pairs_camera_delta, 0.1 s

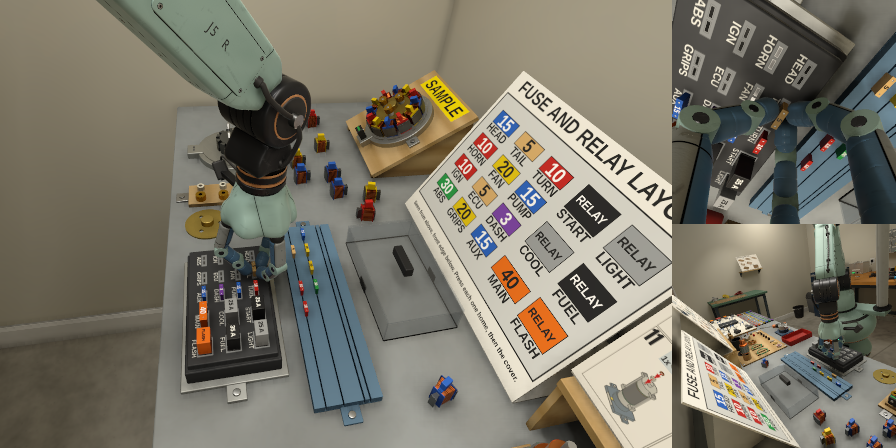R -113 61 623, -15 75 64, 96 -3 27, 6, tips 0 -13 144, 7 6 143, -8 6 143. Base. Camera 520, 9 -74 -66

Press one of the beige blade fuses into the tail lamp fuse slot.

position x=+1 y=-4 z=-4 grip=+1 thumb thumb_x=+0 thumb_y=+0 thumb_z=+0 index index_x=+1 index_y=+1 index_z=+1 middle middle_x=-1 middle_y=+0 middle_z=+0 | base forward=+0 left=+0 turn_left=+0.0
